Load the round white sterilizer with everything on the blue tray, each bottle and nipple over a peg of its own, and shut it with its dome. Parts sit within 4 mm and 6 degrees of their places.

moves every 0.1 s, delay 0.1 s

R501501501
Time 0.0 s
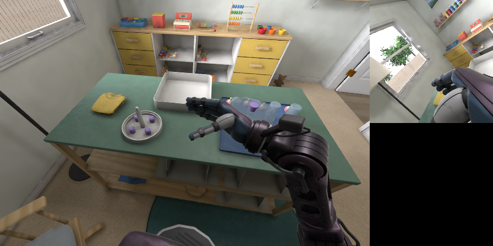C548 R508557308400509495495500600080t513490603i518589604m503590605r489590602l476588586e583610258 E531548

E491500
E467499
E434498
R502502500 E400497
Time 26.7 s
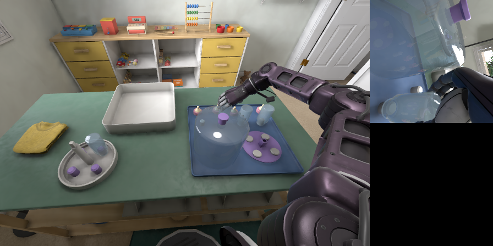C547 R550608378481591537411500454043t513511605i518567605m503568605r490564602l477563591e593558311 E476547

R471479510e485489512
R456483507e483490515
R447486501e483491514
R444486496e483490513
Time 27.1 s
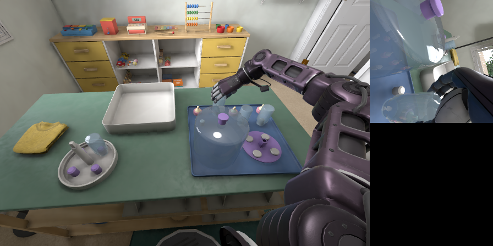C547 R539599381481591537411500454043t513511605i518567605m503568605r490564602l477563591e588554315 E476547

R445485493e483490512
R446485491e481490513
R445483490e479486512
R446483489
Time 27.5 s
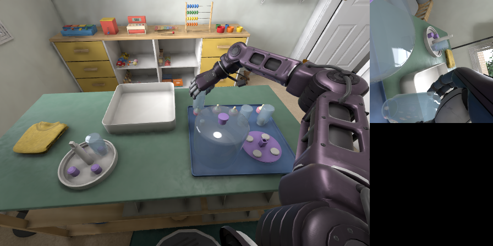C547 R516593379481591537411500454043t513511605i518567605m503568605r490564602l477563591e580551321 E476547

R446483488
R447482487
R447483486t499518497r500497499e471484510
R447483486e468482509
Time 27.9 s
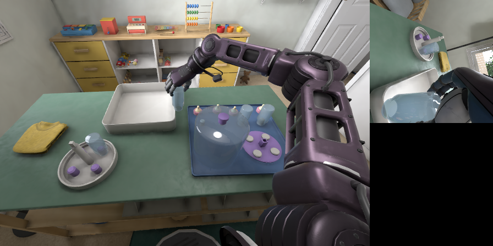C547 R494585374481591537411500454043t513511605i518567605m503568605r490564602l477563591e570545326 E476547

R446484485e465482508
R447484484e465484506
R448485483e464485504
R447485482e460486503
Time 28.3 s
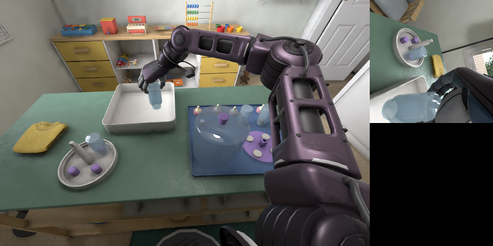C547 R473578368481591537411500454043t513511605i518567605m503567605r489563602l477563591e556539329 E476547

R446487482e458485500
R447488481e457487498
R447489480e455487495
R448491479e455490493
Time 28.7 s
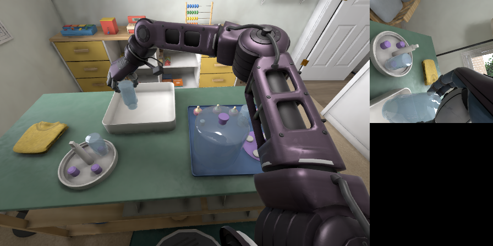C547 R451573361481591537411500454043t513511605i518567605m503567605r489563602l477563591e538534329 E476547

R447494478e453493490
R447497477e453496488
R447501476e452499485
R448506474e452503483
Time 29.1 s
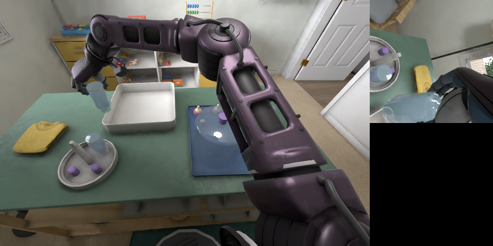C547 R429570352481591537411500454043t513511605i518567605m503567605r489563602l477563591e519531325 E476547

R451514474e455508481
R455521474e459517483
R461530474e466527487
R469540476e474533491
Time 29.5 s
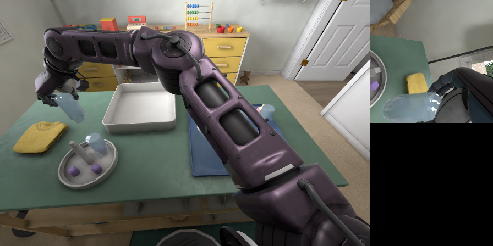C547 R409574342481591537411500454043t513511605i518567605m503567605r489563602l477563591e500536318 E476547

R479546480e484534495
R488549484e491537499
R495545489e498531501
R499536493
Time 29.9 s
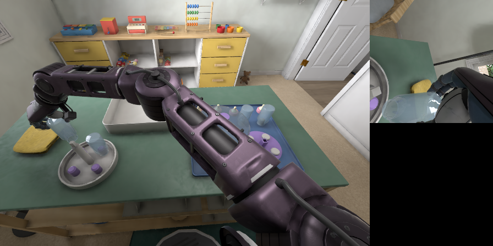C547 R399592334481591537411500454043t513511605i518567605m503567605r489563602l477563591e492551316 E476547

R500523496
R501510498
hold
hold
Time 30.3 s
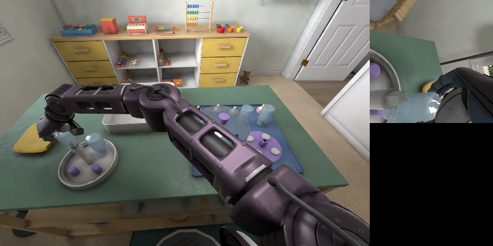C547 R399602332481591537411500454043t513511605i518567605m503567605r489563602l477563591e492558316 E476547

hold
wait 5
R501504498499500499500
R502508498498500498500
R501515498498500498500
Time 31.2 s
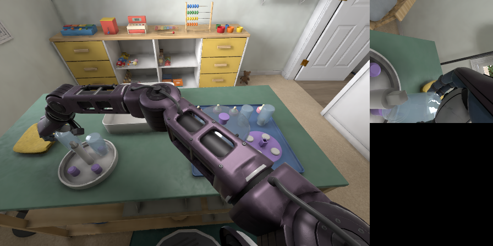C547 R399603332481591537411500454043t513511605i518567605m503567605r489563602l477563591e492558316 E476547

R500520499
R500522499
R500519499
R500511499
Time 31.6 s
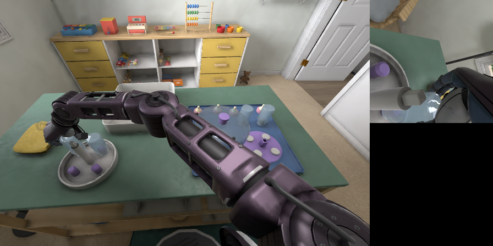C547 R400610332483592535411501454043t513511605i518567605m503567605r489563602l477563591e491562315 E476547

R500504499
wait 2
Rt499509499i500495500m500497500r500499500
Rt499500500i500499500m500499500r500499500
Rt500498500i500502500m500502500r500502500l500502500
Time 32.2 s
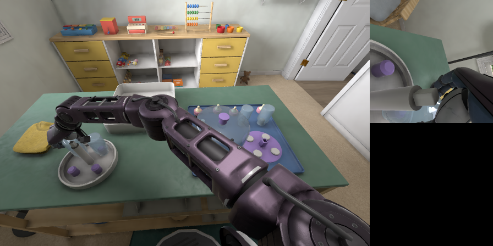C547 R399613332483592535411501454044t512511605i518567606m503568605r489564602l477563591e491564315 E476547

Rt500497500i500504500m500504500r500504500l500505500
Rt500495500i500507500m500507500r500508500l500512500
Rt500495500r500509500l501510500
R500501499t500497500m500502500l501505500
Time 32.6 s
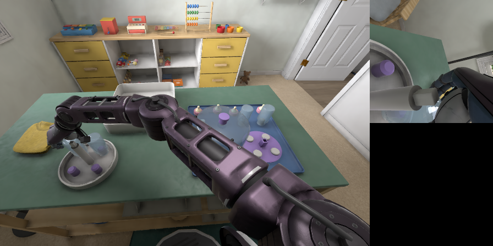C547 R400613332483592535411501454054t512506605i518573606m503573605r489570602l476572592e491564315 E476547

hold
R501495499t500501500l500501500
R501483500
R509476505
